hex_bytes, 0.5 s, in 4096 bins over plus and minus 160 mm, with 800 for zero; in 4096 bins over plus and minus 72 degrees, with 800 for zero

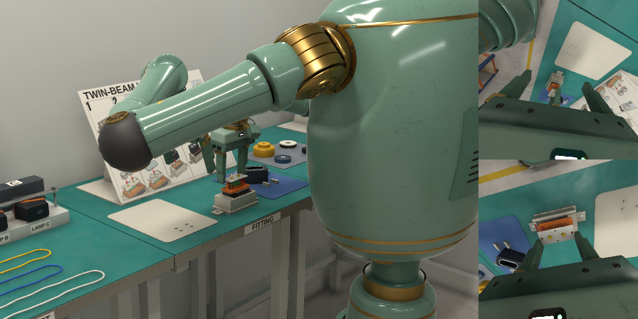R -19 523 1517, -4 100 5, -67 1 -74, 61. L -106 435 1340, 19 93 30, -84 0 54, 99. Base. Camera 605, 0 31 95, 100 0 0

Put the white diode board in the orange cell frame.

8078008418008008007AC800800800800800800187800800800
